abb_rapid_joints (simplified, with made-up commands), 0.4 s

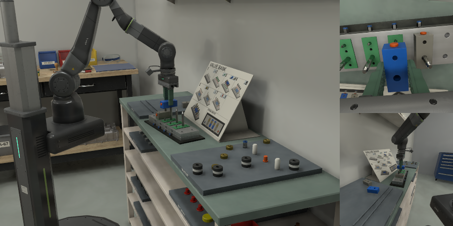R joints 53 35 89 0 56 -28, 291 -422 125, 0 0 -100, 43 90 0, 31. Torso joints 492. Base. Camera -1003 -1437 548, 76 59 -28, 61 -79 -3
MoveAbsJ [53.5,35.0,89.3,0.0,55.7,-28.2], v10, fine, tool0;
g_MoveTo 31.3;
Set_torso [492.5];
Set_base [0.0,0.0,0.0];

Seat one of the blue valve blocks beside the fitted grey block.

MoveAbsJ [53.4,36.1,89.9,0.0,54.1,-28.1], v40, fine, tool0;
g_MoveTo 0.1;
Set_base [0.1,0.1,0.0];
